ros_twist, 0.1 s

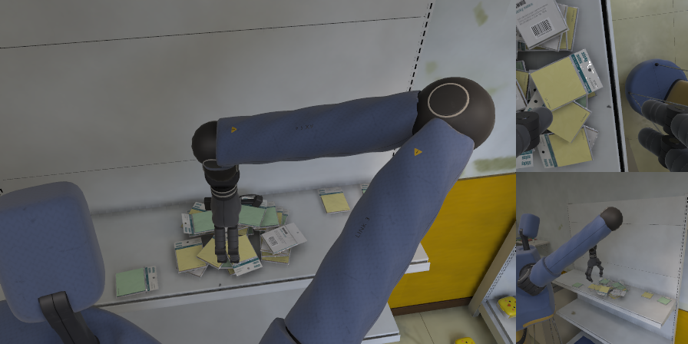R 524 -7 175, 3 -3 -100, -95 -32 -1, 87, tips 0 -61 177, 15 48 178, -15 48 178. Base. Camera -138 -337 1082, 69 27 -67, 35 -94 -1

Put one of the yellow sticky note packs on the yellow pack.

twist: {linear: {x: 0.052, y: 0.005, z: -0.056}, angular: {x: 0.02, y: -0.10, z: 1.39}}
gripper: {position: 0.074}
thumb: {thumb_x: 0.000, thumb_y: 0.039, thumb_z: 0.000}
index: {index_x: 0.000, index_y: -0.036, index_z: 0.000}
middle: {middle_x: 0.000, middle_y: -0.036, middle_z: 0.000}
cmd_vel: {linear: {x: 0.000, y: 0.000}, angular: {z: 0.00}}
